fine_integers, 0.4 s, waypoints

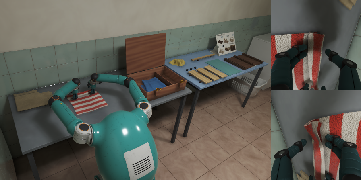R 746 -84 43, 52 -1 -85, -85 1 -52, 50, tips 0 -34 145, 12 33 147, -12 33 147. L 742 86 40, 51 0 -86, 86 0 51, 50, tips 0 34 146, 12 -33 147, -12 -33 147. Base. Camera -794 521 1153, 67 -49 -55, -55 -83 8
74626,-8410,4289,-19050,19212,-5430,5026,0,-3419,14542,1152,3314,14677,-1151,3320,14652,74237,8583,4026,19194,19209,5333,4967,0,3387,14562,1152,-3269,14676,-1151,-3312,14672,0,0,0

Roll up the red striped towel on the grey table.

78101,-8417,4268,-19063,19203,-5429,5043,0,-3432,14539,1152,3326,14670,-1151,3332,14645,77760,8536,4038,19193,19199,5324,4983,0,3399,14559,1151,-3281,14669,-1151,-3324,14665,-1,0,0
